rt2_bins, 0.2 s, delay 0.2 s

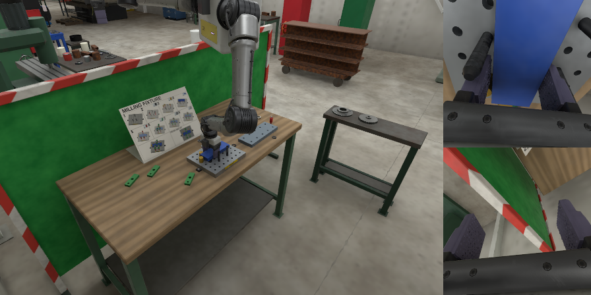R 513 -150 1552, 0 0 -100, 0 100 0, 94. L 140 125 936, 0 0 -100, -44 90 0, 62. Base. Camera 507 1189 1739, -31 -76 -57, -93 38 -1

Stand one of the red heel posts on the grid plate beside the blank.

0 128 128 128 128 128 128 0 128 128 142 128 128 128 88 128 128 128
